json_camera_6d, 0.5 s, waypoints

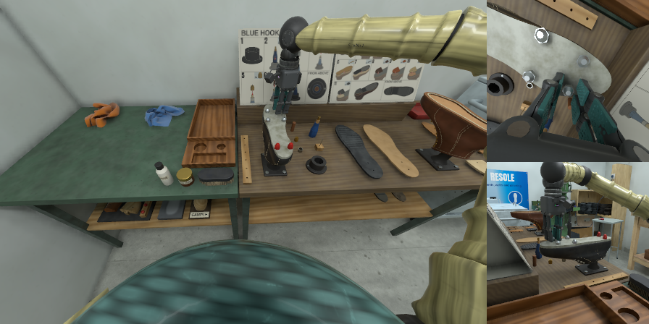R 150 -221 653, 0 66 75, -17 -74 65, 25. Camera 501, 0 -66 -75
{"arm": {"position": [0.150, -0.221, 0.653], "rotation": [-0.985, 0.130, -0.112, -0.172, -0.736, 0.654], "gripper": 0.025}}

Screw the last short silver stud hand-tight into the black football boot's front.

{"arm": {"position": [0.150, -0.221, 0.653], "rotation": [-0.339, 0.704, -0.624, -0.941, -0.252, 0.226], "gripper": 0.025}}
